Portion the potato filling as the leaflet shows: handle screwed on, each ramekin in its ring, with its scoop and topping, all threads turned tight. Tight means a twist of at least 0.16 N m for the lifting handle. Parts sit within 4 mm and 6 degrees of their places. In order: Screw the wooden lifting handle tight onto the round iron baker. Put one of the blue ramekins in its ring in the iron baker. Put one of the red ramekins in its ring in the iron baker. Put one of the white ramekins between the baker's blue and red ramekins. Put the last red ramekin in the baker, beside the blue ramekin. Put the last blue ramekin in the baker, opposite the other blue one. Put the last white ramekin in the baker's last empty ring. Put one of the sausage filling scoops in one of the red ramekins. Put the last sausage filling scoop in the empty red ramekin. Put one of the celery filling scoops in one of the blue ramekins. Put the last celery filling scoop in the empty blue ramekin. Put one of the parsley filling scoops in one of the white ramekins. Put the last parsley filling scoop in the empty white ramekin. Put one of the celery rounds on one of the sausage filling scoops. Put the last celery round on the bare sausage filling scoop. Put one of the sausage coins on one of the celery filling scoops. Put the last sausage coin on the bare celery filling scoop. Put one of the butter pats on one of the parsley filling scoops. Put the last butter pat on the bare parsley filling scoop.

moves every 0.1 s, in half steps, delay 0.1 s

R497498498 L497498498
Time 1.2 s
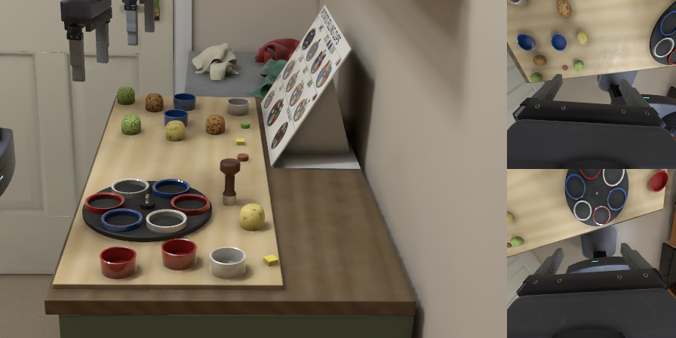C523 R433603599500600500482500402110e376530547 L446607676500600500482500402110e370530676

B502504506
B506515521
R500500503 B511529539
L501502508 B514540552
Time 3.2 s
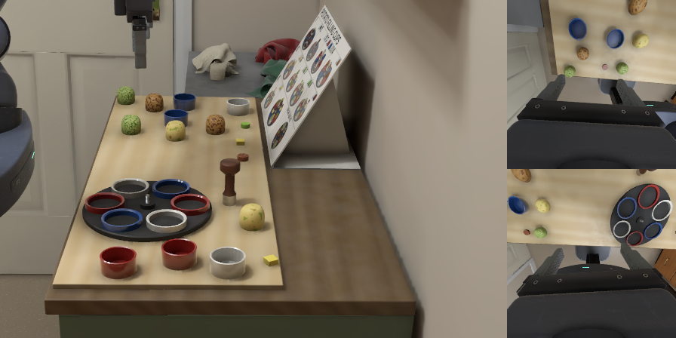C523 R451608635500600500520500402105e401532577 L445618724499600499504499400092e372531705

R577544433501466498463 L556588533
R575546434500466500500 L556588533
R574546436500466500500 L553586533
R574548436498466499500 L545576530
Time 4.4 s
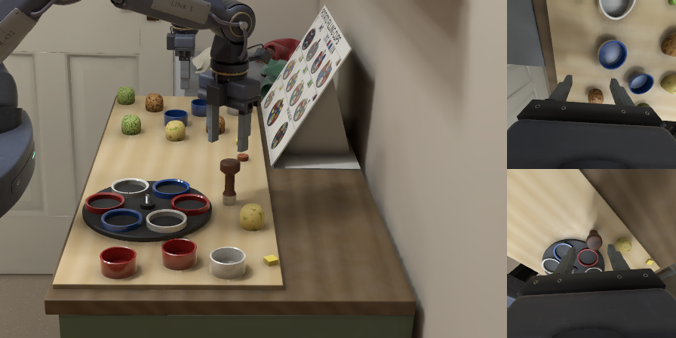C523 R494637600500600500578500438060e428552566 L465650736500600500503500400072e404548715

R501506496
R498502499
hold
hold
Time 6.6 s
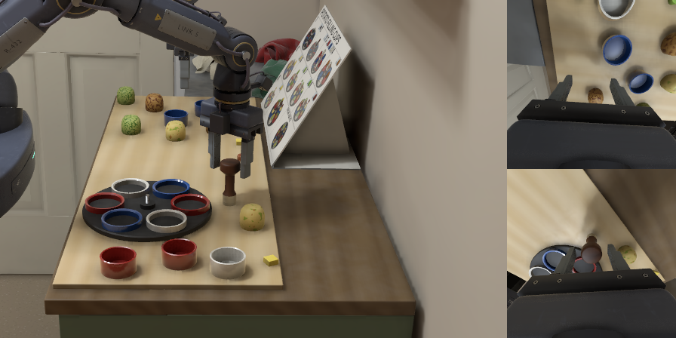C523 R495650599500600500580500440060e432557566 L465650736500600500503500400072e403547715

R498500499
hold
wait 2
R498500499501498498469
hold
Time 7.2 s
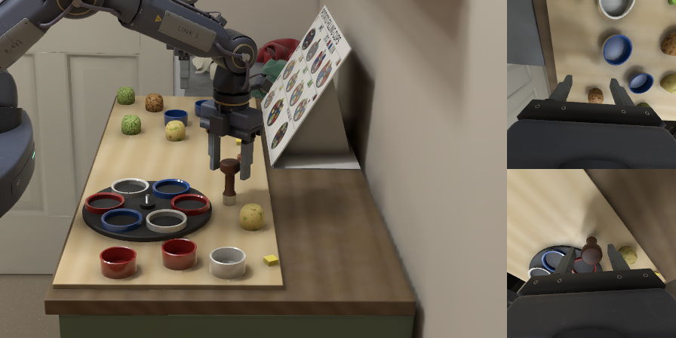C523 R495650599500600500580500440060e433557566 L465650736500600500503500400072e403547715

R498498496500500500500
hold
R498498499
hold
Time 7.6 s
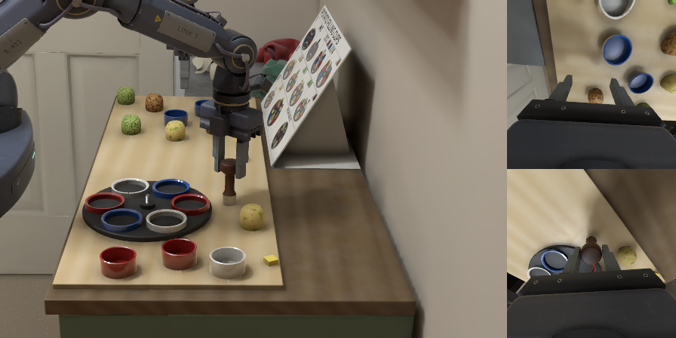C523 R495650599500600500580500440037e433557566 L465650736500600500503500400072e403547715

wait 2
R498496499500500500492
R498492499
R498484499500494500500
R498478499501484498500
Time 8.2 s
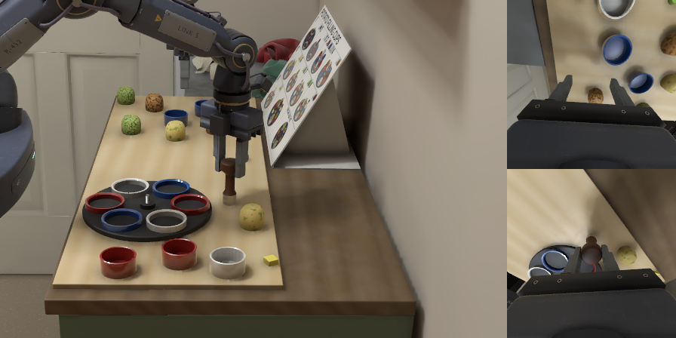C523 R495650599500600500580500440037e433557566 L465650736500600500503500400072e403547715

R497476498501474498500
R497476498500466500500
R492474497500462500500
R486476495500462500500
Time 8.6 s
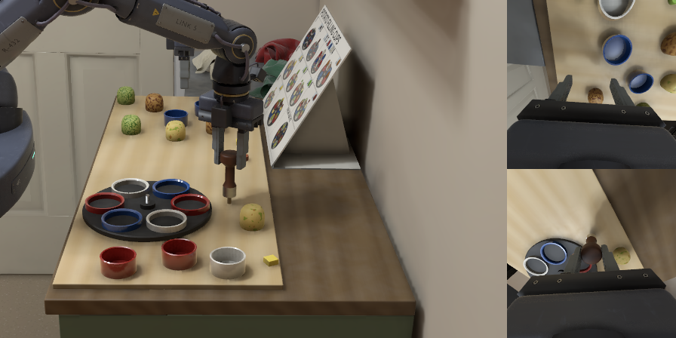C523 R495646599500600500589500455037e431555564 L465650736500600500503500400072e403547715

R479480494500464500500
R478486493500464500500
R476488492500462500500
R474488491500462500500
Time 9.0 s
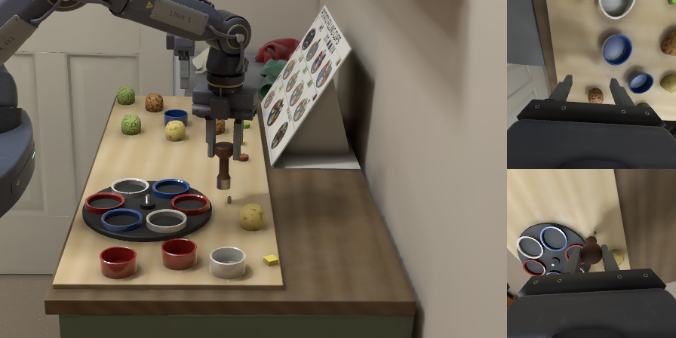C523 R492642598500600500598500481037e429553561 L465650736500600500503500400072e403547715

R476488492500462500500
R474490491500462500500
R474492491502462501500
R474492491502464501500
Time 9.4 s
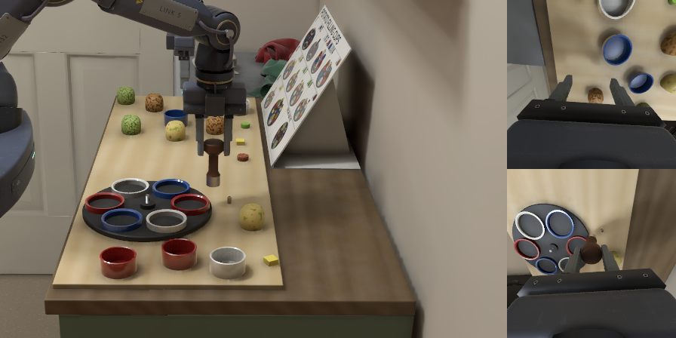C523 R487640596500600500600500510037e425550557 L465650736500600500503500400072e403547715

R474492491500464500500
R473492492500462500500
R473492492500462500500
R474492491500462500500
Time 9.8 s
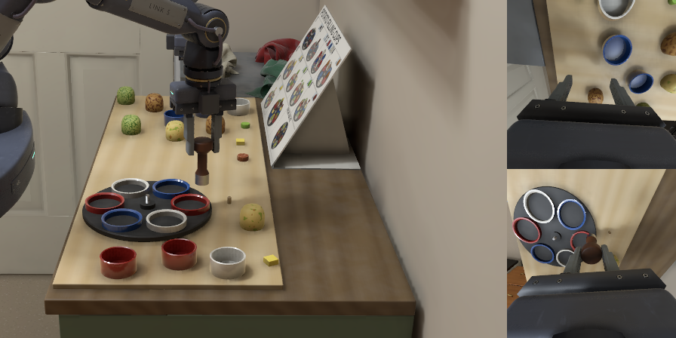C523 R482638595500600500593500537037e422548553 L465650736500600500503500400072e403547715

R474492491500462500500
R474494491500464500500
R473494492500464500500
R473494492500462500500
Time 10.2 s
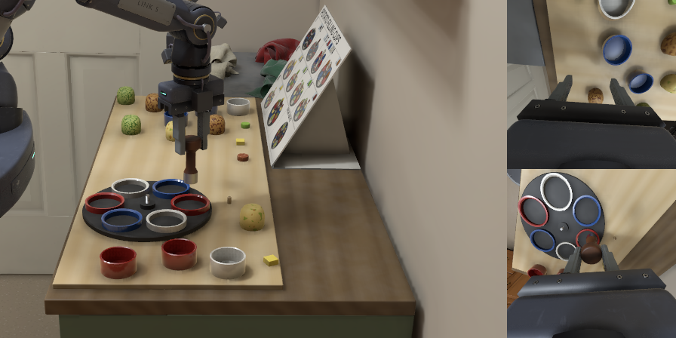C523 R476637593500600500579500561037e419547550 L465650736500600500503500400072e403547715

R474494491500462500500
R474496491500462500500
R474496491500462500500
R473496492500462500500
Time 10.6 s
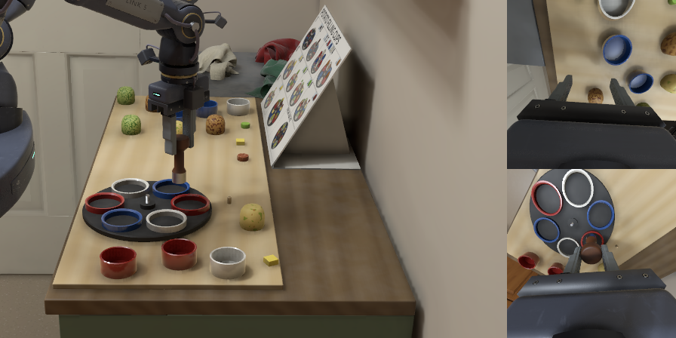C523 R471636591500600500559500581037e415545547 L465650736500600500503500400072e403547715

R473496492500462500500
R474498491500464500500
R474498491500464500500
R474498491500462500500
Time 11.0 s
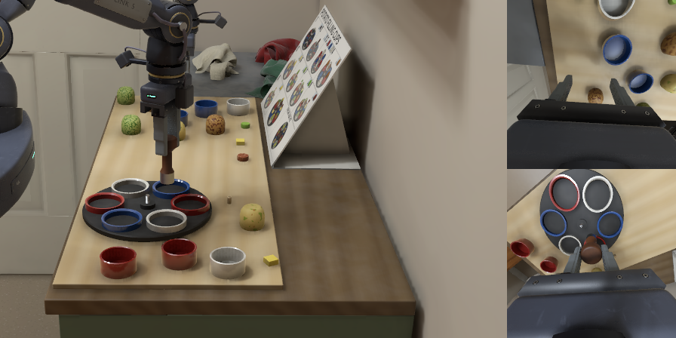C523 R466636590500600500535500594037e412544544 L465650736500600500503500400072e403547715

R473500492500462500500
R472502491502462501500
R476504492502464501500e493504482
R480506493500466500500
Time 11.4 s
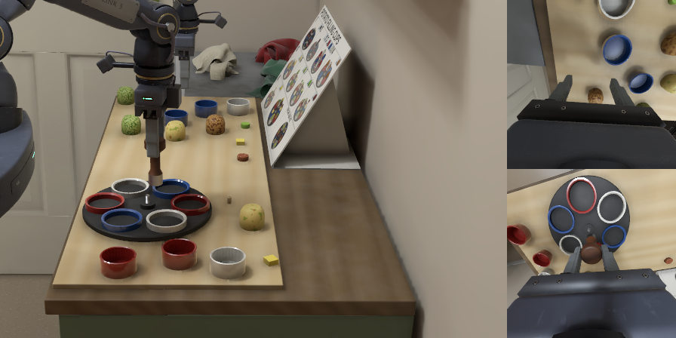C523 R461636588500600500507500600037e408543541 L465650736500600500503500400072e403547715

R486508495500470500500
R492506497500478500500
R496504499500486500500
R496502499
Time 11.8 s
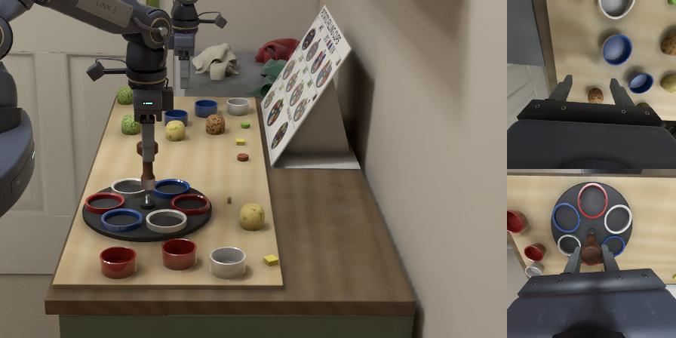C523 R458638587500600500485500599037e408544538 L465650736500600500503500400072e403547715

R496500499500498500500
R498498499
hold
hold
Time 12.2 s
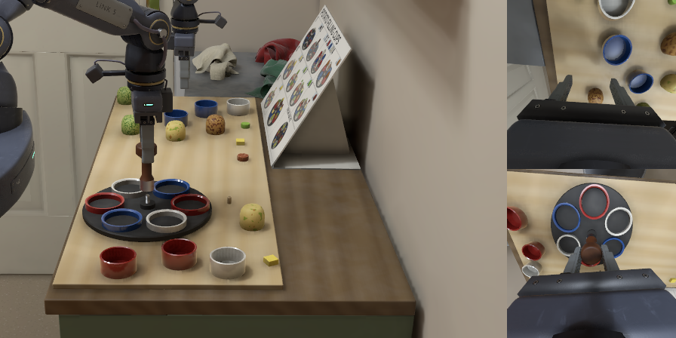C523 R458638587500600500482500598037e408544538 L465650736500600500503500400072e403547715

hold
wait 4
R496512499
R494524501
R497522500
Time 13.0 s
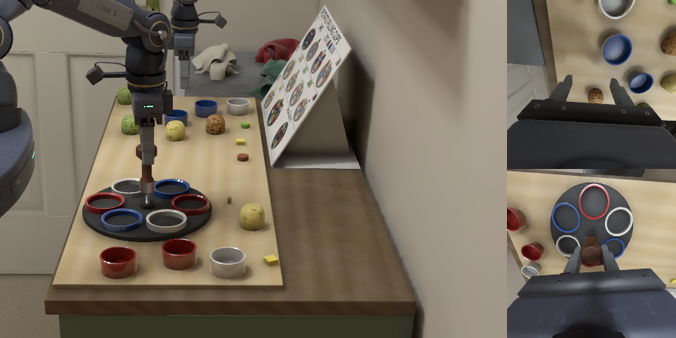C523 R458640587500600500482500598037e408544538 L465650736500600500503500400072e403547715

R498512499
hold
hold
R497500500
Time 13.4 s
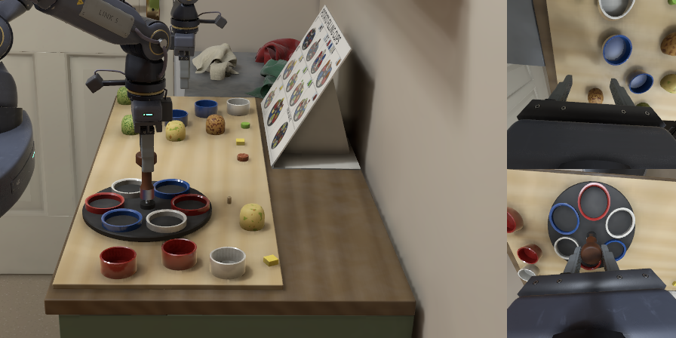C523 R458643587500600500482500598037e410545538 L465650736500600500503500400072e403547715

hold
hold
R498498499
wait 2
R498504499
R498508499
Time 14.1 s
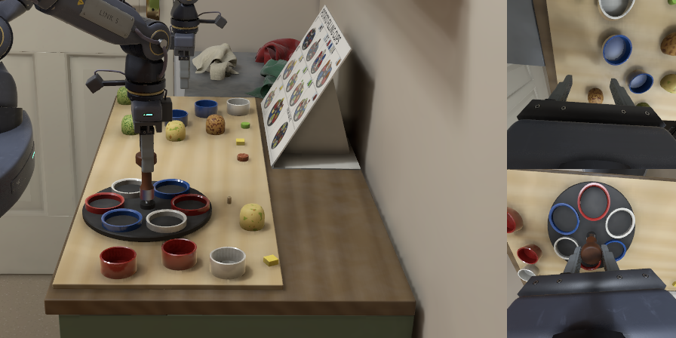C523 R458643587500600500482500598037e410545538 L465650736500600500503500400072e403547715

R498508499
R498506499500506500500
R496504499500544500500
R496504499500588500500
